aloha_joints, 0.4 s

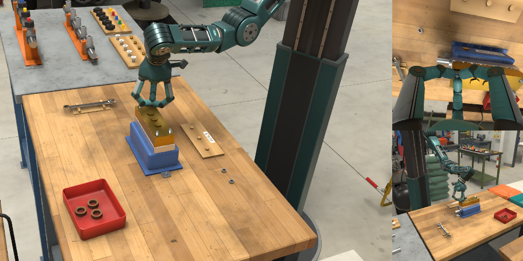R joints 22 38 61 -37 -115 -68, 501 -233 118, 4 -3 -100, 80 59 2, 8, tips 0 -13 136, 10 6 136, -10 6 136. Torso joints 837. Base. Camera 1417 469 807, -72 -43 -55, -56 82 9
[0.376, 0.666, 1.059, -0.653, -2.001, -1.191, 0.05, 0.000, -0.013, 0.136, 0.010, 0.006, 0.136, -0.010, 0.006, 0.136, 0.837, 0.000, 0.000, 0.000]

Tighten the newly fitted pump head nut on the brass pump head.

[0.345, 0.518, 1.313, -0.733, -1.729, -1.695, 0.10, 0.000, -0.016, 0.136, 0.012, 0.007, 0.136, -0.014, 0.008, 0.136, 0.837, 0.000, 0.000, 0.000]
